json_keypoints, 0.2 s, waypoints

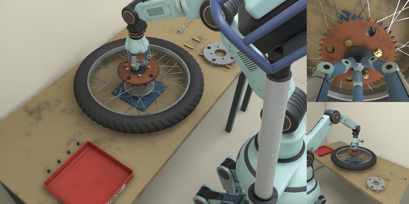R 552 54 159, 1 -1 -100, -100 8 -1, 13, tips 0 -14 147, 13 7 146, -13 7 146. Base. Camera -168 777 1083, 44 -49 -75, -76 -66 -1
{"arm": {"points": [551.2, 54.3, 279.0, 568.5, 52.4, 159.1, 535.6, 54.9, 158.9], "thumb": [0.0, -13.9, 147.0], "index": [13.2, 7.5, 146.3], "middle": [-12.7, 6.9, 145.9]}, "base": [0.0, 0.0, 0.000]}

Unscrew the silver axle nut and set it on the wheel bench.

{"arm": {"points": [550.3, 54.0, 279.8, 568.1, 52.0, 159.9, 533.7, 54.9, 159.7], "thumb": [0.0, -16.2, 147.2], "index": [14.9, 9.0, 146.4], "middle": [-14.7, 7.9, 146.0]}, "base": [0.1, 0.1, 0.000]}
